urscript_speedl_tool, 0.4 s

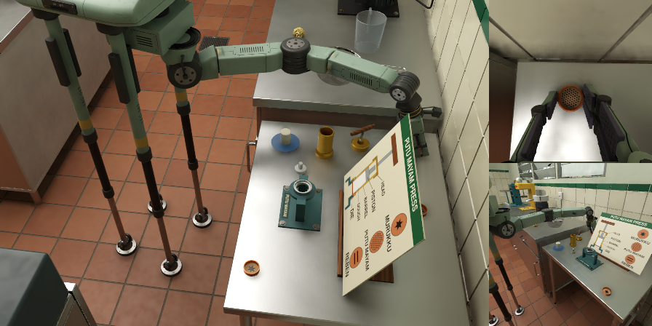R 534 1105 1172, 37 93 -5, -14 0 -99, 43. Base. Camera 1131, -2 70 71, 100 3 0

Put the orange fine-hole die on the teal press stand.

speedl(in_tool([0.016, 0.001, -0.049, -0.01, -0.01, 0.04]), a=5)
rq_move(175)
set_base([0.000, 0.000, 0.000])
